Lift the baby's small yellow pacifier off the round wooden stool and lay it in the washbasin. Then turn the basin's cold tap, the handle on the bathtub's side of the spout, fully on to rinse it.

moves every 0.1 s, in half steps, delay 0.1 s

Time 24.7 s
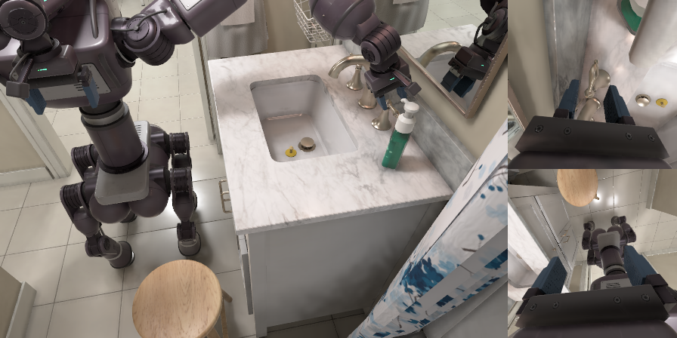C547 R403600390500600500401500483094e326570353 L589638437540591505410540484043e510564489

L511526499504498500500
L517544498504498500500
L522554500504498500493
L521548501
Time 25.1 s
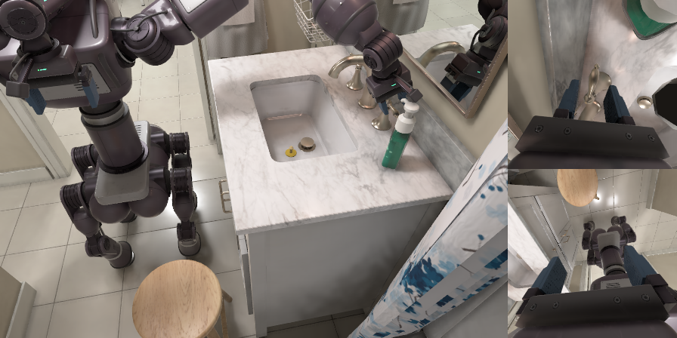C547 R403600390500600500401500483094e326570353 L591644437540591508410541483043e512566486

L514532502
L506514504
hold
L500500500
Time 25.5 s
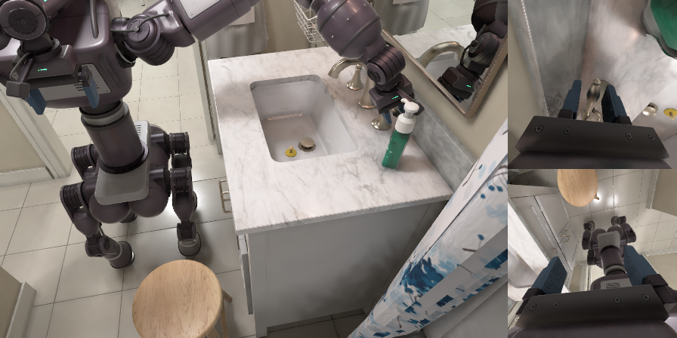C547 R403600390500600500401500483094e326570353 L594651437540591509410541483036e515569481

L500500500502500499464
hold
L500500500500500500500
hold
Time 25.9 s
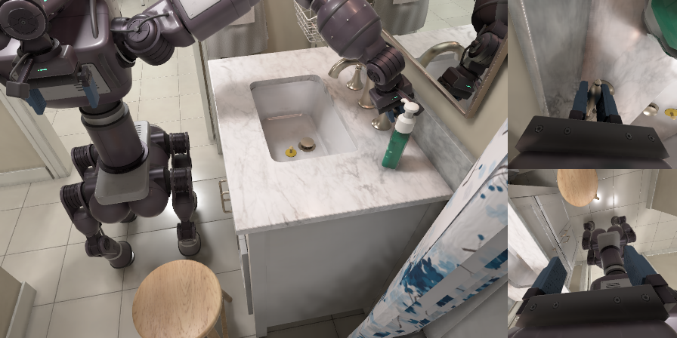C547 R403600390500600500401500483094e326570353 L594651437540591510410541484018e515569481

L500500500500502500500
L497500499503506501500
L495500498505512502500
L490500498511522504500
